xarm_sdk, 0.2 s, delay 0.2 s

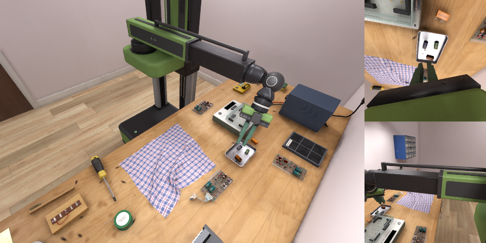R 146 788 83, 49 5 -87, -35 93 -14, 13. Camera 654 931 646, -51 -49 -70, -71 70 3
arm.set_servo_cartesian([146.5, 788.3, 83.3, -170.9, 28.2, -155.2])
arm.set_gripper_position(103)

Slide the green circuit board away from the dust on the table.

arm.set_servo_cartesian([147.3, 788.4, 89.3, -171.1, 27.7, -155.3])
